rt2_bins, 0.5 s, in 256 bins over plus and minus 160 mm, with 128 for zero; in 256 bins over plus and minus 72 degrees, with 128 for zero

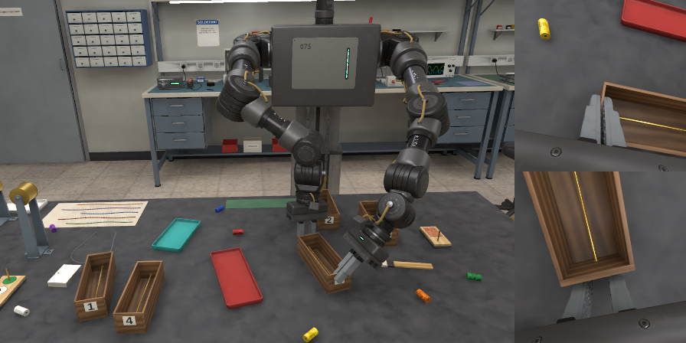R 509 -58 20, 14 -1 -99, 37 -93 6, 21. L 700 16 46, 25 -62 -74, -93 -37 0, 3. Base. Camera 1492 -102 635, -92 -9 -37, -9 100 -2

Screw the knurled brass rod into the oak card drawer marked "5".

0 128 130 129 95 115 131 255 128 128 128 128 128 128 254 128 128 128
